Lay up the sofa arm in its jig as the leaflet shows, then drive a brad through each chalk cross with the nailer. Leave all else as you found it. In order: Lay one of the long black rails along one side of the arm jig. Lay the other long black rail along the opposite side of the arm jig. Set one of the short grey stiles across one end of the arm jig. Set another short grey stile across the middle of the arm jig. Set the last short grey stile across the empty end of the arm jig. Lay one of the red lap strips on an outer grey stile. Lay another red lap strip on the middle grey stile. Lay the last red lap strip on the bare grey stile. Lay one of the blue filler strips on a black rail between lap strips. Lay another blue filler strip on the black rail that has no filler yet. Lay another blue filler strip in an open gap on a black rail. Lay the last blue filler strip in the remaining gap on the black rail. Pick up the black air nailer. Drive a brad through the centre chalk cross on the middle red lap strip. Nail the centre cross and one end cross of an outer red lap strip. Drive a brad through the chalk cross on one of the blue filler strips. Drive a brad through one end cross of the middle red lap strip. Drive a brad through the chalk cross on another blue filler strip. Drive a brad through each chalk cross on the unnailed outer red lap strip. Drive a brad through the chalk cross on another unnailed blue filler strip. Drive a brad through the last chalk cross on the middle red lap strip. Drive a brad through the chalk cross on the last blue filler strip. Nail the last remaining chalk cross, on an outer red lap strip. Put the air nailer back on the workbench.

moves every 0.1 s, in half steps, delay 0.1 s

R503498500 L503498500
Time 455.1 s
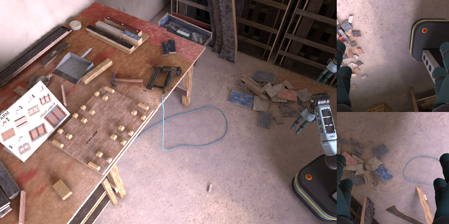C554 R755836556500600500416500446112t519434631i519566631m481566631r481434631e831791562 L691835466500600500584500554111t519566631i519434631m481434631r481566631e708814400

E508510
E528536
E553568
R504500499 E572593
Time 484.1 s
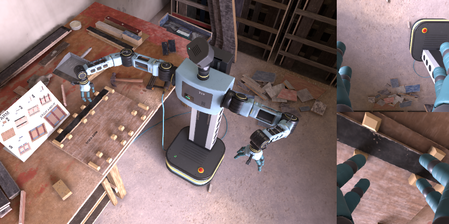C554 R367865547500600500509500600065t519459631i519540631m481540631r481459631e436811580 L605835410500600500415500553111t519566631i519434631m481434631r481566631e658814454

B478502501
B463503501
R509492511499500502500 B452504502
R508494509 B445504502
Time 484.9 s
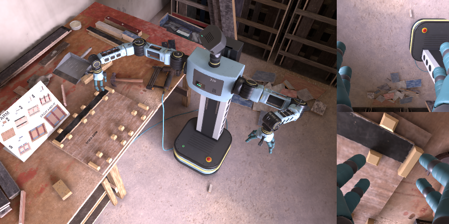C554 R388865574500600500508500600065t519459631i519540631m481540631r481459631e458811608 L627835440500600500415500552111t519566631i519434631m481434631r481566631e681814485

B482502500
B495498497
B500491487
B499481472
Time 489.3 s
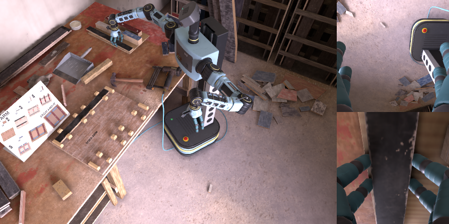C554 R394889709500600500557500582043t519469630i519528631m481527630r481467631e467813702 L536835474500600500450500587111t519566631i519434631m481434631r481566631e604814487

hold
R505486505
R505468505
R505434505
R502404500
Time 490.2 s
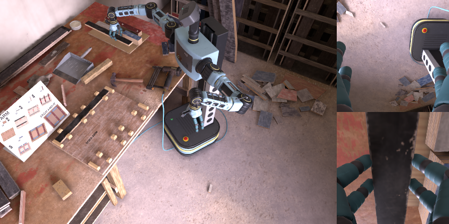C554 R395870709500600500555500583043t519470630i519528631m481527630r481469631e472811705 L536835474500600500451500587111t519566631i519434631m481434631r481566631e603814487

R536472432502460500500
R539488415500452500500
R536494406500448500500e520508511 Le500500502
R532498409500450500500
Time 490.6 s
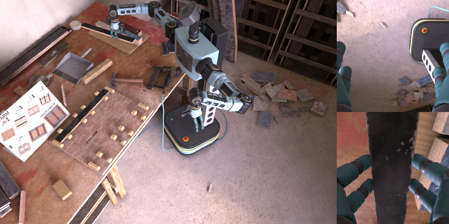C554 R400865698500600500536500593043t519470630i519528631m481527630r481469631e476811708 L536835474500600500451500587111t519566631i519434631m481434631r481566631e603814487

R525498426500458500500
R519498448498470500500
R511498470
R507498484498492502500
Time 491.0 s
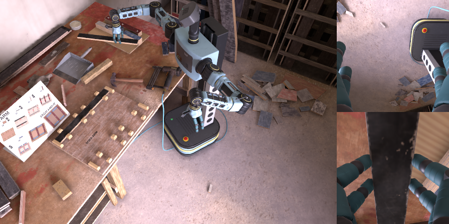C554 R403865687501600500514500599043t519470630i519528631m481527630r481469631e477812708 L536835474500600500451500587111t519566631i519434631m481434631r481566631e603814487

hold
hold
hold
hold
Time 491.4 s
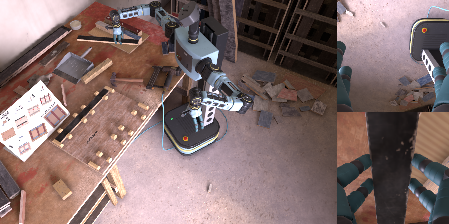C554 R404865686500600500512500599043t519470630i519528631m481527630r481469631e477812708 L536835474500600500451500587111t519566631i519434631m481434631r481566631e603814487

B500501502
B499504510
R502496500 B499509521
B498514531
B497519541
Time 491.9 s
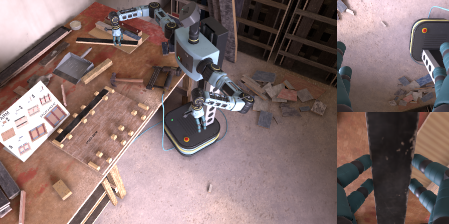C554 R402865678500600499508500600043t519470630i519528631m481527630r481469631e473812701 L543835472500600500447500585111t519566631i519434631m481434631r481566631e612814487

B497522550
B496526559
B495529566
B494531571
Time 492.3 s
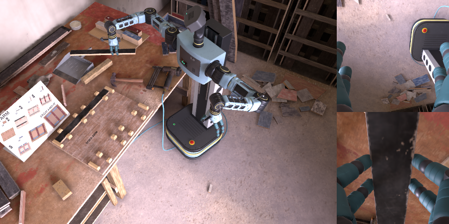C554 R399865645500600500492500600043t519470630i519528631m481527630r481469631e465812678 L571835464500600500434500575111t519566631i519434631m481434631r481566631e639814491

B494532575
B494534578
B494535579
B494534579
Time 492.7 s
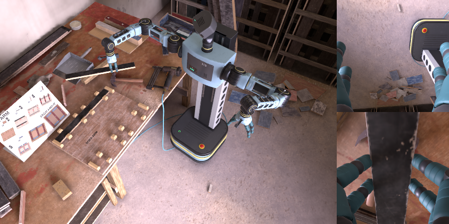C554 R403865598500600500470500595043t519470630i519528631m481527630r481469631e460812645 L612835461500600500419500558111t519566631i519434631m481434631r481566631e672814503

B494533577
B494532574
B494530569
B495528563
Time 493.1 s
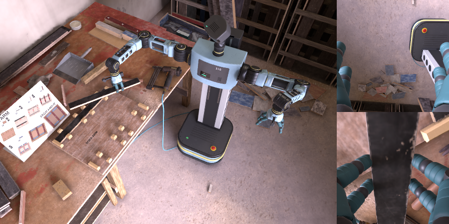C554 R418865554500600500449500586043t519470630i519528631m481527630r481469631e463812613 L653835468500600500408500538111t519566631i519434631m481434631r481566631e701814523

B496524555
B497520547
R498500503499500502500 B498516537
B498512527
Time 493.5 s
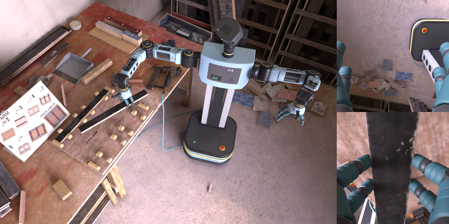C554 R435865526500600500436500576043t519470630i519528631m481527630r481469631e468812593 L680835478500600500403500523111t519566631i519434631m481434631r481566631e717814538

B499508517
hold
hold
hold
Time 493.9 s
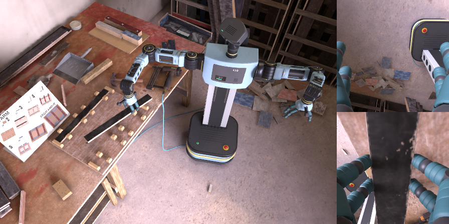C554 R440865519500600500432500574043t519470630i519528631m481527630r481469631e470812589 L687835482500600500402500519111t519566631i519434631m481434631r481566631e720814541

hold
hold
hold
hold
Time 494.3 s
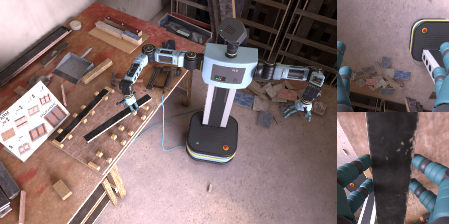C554 R439865519500600500433500574043t519470630i519528631m481527630r481469631e470812589 L686835482500600500402500519111t519566631i519434631m481434631r481566631e720814541

hold
R500498500
R495498491499496502500
R486496479499490502500
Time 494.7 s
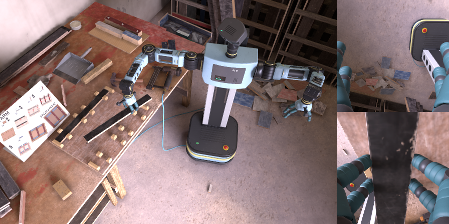C554 R439865519500600500432500574043t519470630i519528631m481527630r481469631e470812589 L686835482500600500402500519111t519566631i519434631m481434631r481566631e720814541

R469496452499480502500
R456496428499472502500
R445498409499466502500
R443498405499464502500t500533487i500452471m500454473r500550472
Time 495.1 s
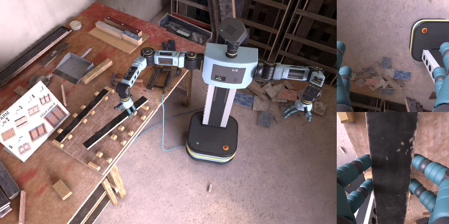C554 R433865509501600500423500564043t519470630i519528631m481527630r481469631e468811577 L686835482500600500402500519111t519566631i519434631m481434631r481566631e720814541

R453496421499468502500
R469496444497476503500
R483496471
R493496487
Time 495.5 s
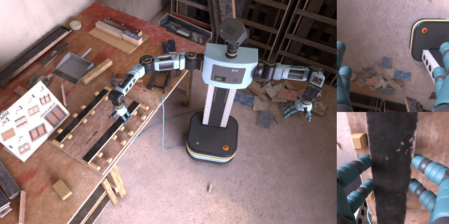C554 R426865498501600500414500552043t519469630i519528631m481527630r481469631e468811562 L686835482500600500402500519111t519566631i519434631m481434631r481566631e720814542

hold
hold
hold
hold
R508504506
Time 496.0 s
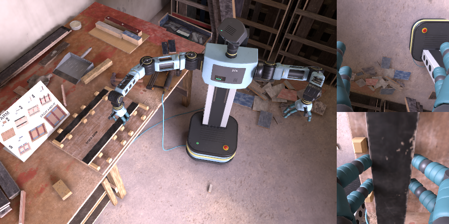C554 R426865497500600500414500551043t519469630i519528631m481527630r481469631e468811561 L686835482500600500402500519111t519566631i519434631m481434631r481566631e720814542

R518512512
R539528522
R557540531497498500500
R563548533
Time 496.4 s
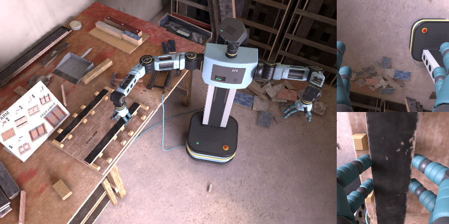C554 R430869500499600500414499551043t519469630i519528631m481527630r481469631e468812567 L686835482500600500402500519111t519566631i519434631m481434631r481566631e720814542

R559548532
R541546523
R526542513
R512538507
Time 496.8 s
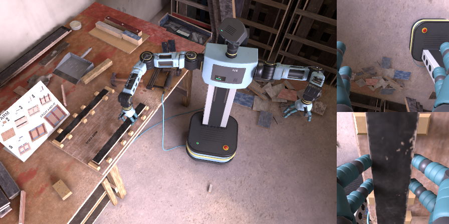C554 R438877503500600499414500550043t519470630i519528631m481527630r481469631e467813574 L686835482500600500402500519111t519566631i519434631m481434631r481566631e720814541

R505532504
R500522497
R496512492
R496514492
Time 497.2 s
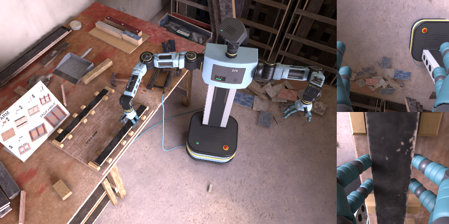C554 R438882503500600500414500550043t519469630i519528631m481527630r481469631e467813573 L686835482500600500402500519111t519566631i519434631m481434631r481566631e720814541

R498520496496500502500
R500524500495500503500
R502526501t500525492i500461481m500463482r500541482
R502522504t500509498i500485496m500486496r500515496
